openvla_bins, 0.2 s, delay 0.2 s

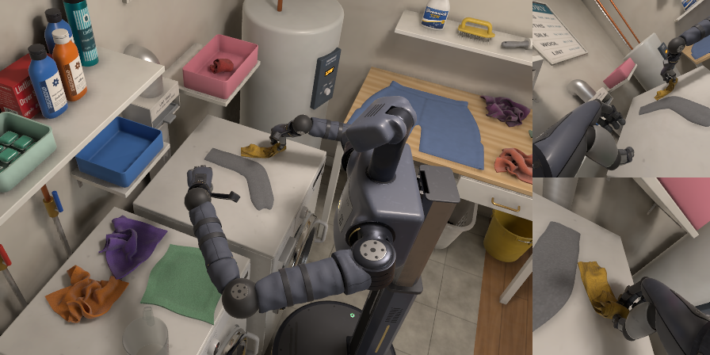R 47 -126 2001, -8 68 73, -58 -63 52, 12, tips 16 36 123, 21 61 124, 4 64 124, -12 60 121, -28 62 109. L -190 28 1553, -7 32 94, 2 95 -32, 41, tips 15 -19 124, 21 -75 126, 4 -75 126, -13 -75 122, -28 -78 110. Base. Camera 2224, 6 -70 -71

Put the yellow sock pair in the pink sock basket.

129 128 128 128 128 127 26 128 128 128 128 128 128 128 127 128 128 128 128 128 127 128 128 128 128 128 128 128 110 128 128 128 128 128 128 128 128 128 128 128 128 128 128 128 128 128 128
